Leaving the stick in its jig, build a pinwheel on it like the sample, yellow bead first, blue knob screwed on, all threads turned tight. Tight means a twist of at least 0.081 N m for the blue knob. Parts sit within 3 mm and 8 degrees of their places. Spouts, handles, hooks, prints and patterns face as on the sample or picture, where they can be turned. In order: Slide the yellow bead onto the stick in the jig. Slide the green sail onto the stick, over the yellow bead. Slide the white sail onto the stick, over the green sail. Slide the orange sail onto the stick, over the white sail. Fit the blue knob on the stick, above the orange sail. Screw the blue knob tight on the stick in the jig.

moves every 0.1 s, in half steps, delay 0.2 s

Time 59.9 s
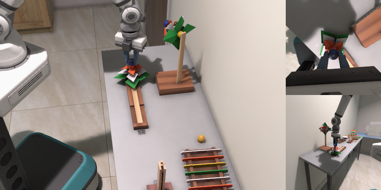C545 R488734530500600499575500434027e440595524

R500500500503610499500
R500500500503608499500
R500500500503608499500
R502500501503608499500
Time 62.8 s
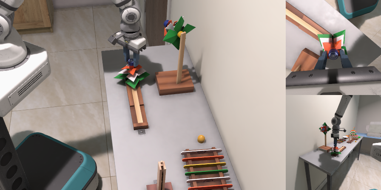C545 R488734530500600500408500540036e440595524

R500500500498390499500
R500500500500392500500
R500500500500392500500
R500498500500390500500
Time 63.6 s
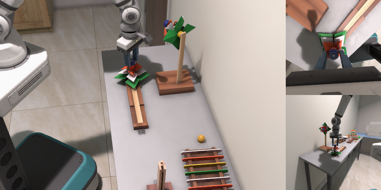C545 R488734530500600500456500410036e440595524

R500500500498390499500
R500500500498390499500
R500500500500392500500
R500498500500392500500
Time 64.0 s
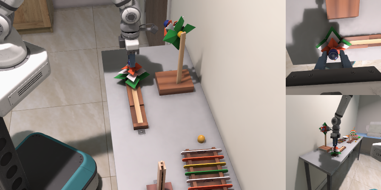C545 R488734530500600500545500410036e440595524

R500498500498390499500
R500500500498390499500
R500500500500392500500
R500500500500392500500
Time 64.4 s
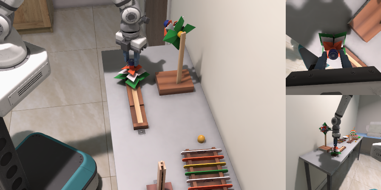C545 R488734530500600500596500471036e440595524

R500500500498392499500
R500500500498390499500
R500498500500390500500
R500498500500398500487
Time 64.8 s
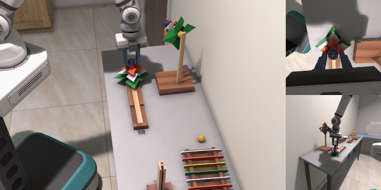C545 R488734530500600500587500549036e440595524

R500500500501432498500
R500500500501470498500
R498500499500492500500
hold
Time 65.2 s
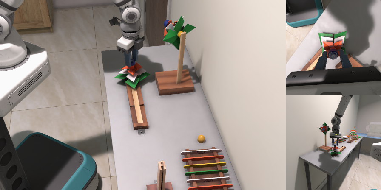C545 R488734530500600500552500586027e440595524

hold
hold
hold
R500500500500546500500
R500500500500590500500
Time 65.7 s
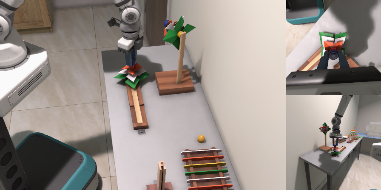C545 R488734530500600500551500586026e440595524

R500500500502606501500
R500500500502608501500
R500500500502610501500
R500500500502610501500
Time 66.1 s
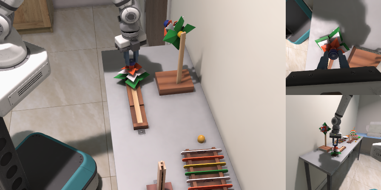C545 R488734530501600500595500531026e440595524

R500500500502610501500
R500500500502608501500
R500500500504608501500
R500500500504610501500
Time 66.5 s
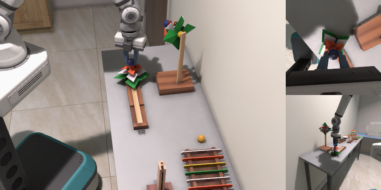C545 R488734530500600499588499452026e440595524

R500500500502610501500
R500500500502608501500
R500500500504608499500
R500500500504610499500
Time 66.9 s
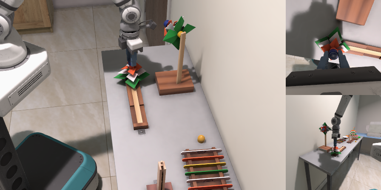C545 R488734530500600499516499401026e440595524

R500500500502610501500
R501500503504610501500
R499500502504608499500
R500500500503608499500
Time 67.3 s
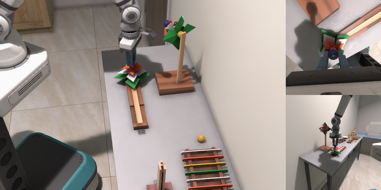C545 R488734530499600499447499415026e440595524

R502500501503610499500
R502500501503610499500
R502500501501608498500
R502500501501608496500
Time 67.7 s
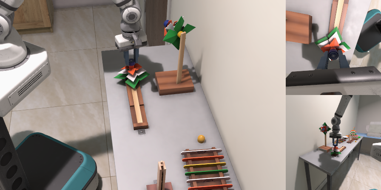C545 R488734530499600500401499490026e441595524

R502500501501608496500
R502500501501610498500
R502500501501610498500
R502500501501602498510
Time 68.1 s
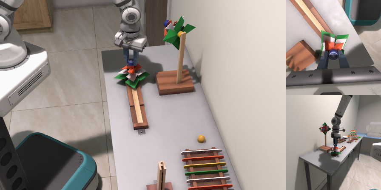C545 R488734530499600500424499565026e441595524

R502500501499566497509
R503500499499530497500
hold
hold
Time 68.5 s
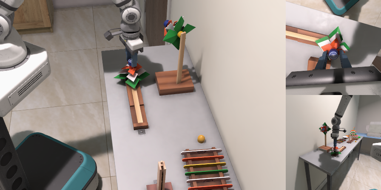C545 R488734530500600500458500591035e440595524

hold
hold
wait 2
R500500500500456500500
R500500500500410500500
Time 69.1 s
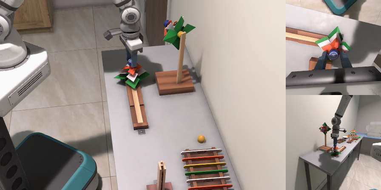C545 R488734530500600500454500589035e440595524

R500500500500392500500
R500500500498392499500
R500500500498392499500
R500500500500392500500
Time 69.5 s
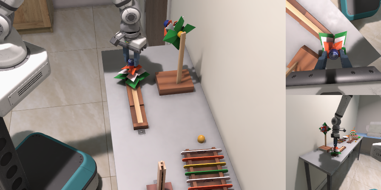C545 R488734530500600500408500539035e440595524

R500500500500392500500
R500500500498392499500
R500498500498390499500
R500498500500390500500
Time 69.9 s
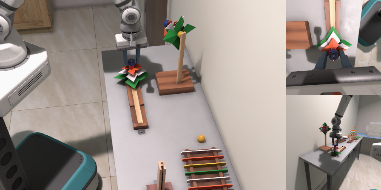C545 R488734530500600500412500452035e440595524

R500500500500392500500
R500500500498392499500
R498500499498392499500
R498500499500392500500
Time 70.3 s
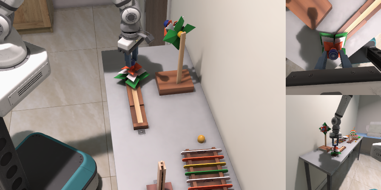C545 R488734530500600500465500406035e440595524

R500500500500392500500
R502500501498390499500
R500500500498390499500
R500500500498392499500
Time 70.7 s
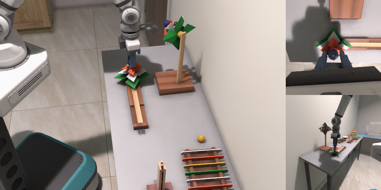C545 R488734530500600500544500410035e440595524

R500500500500392500500
R500500500500392500500
R500500500498392499500
R498498499498390499500
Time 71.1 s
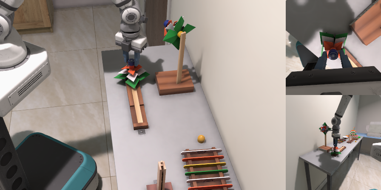C545 R488734530500600500595500469035e441595524

R500498500500390500500
R500500500500392500500
R500500500498392499500
R500500500498398499487
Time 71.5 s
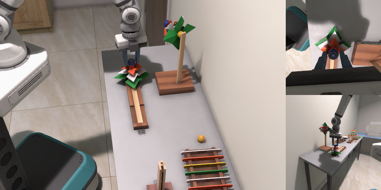C545 R488734530500600500583500556035e441595524

R500500500500432500500
R500500500500470500500
hold
hold
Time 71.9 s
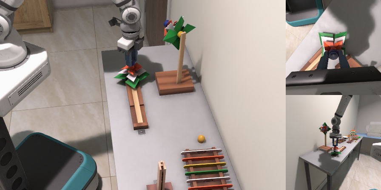C545 R488734530500600500552501585027e440595524

hold
hold
R500500500502544501500
R500500500502590501500
R500500500500606500500
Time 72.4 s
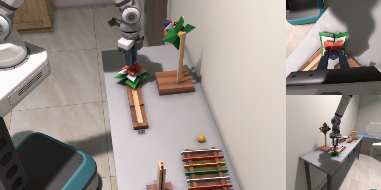C545 R488734530500600500562500578027e440595524

R500500500502608501500
R500500500503608499500
R500500500502604501500
R500500500502578501500
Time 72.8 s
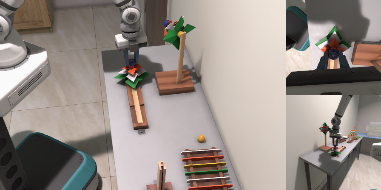C545 R488734530500600500600500510027e440595524

R500500500500552500500
R500500500500538500500
R500500500500536500500
R500500500500536500500
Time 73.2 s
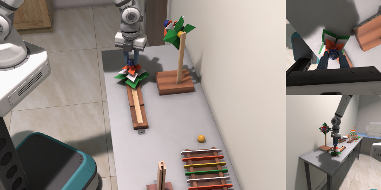C545 R488734530500600500594500465027e440595524

R500500500501540498500
R500500500503564499500
R500500500502592501500
R502500501502606501500
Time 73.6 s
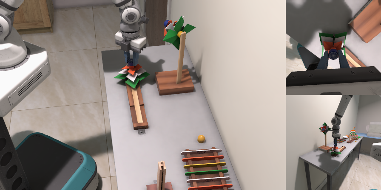C545 R488734530500600500569500427027e440595524

R502500501502608501500
R500500500502608501500
R500500500503608499500
R500500500501608498500
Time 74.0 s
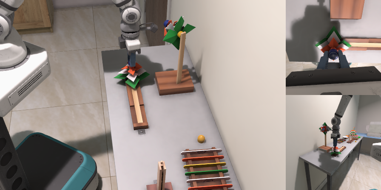C545 R488734530499600500506500400027e441595524

R500500500502608501500
R502500501502608501500
R502500501501604498500
R500500500501580498500
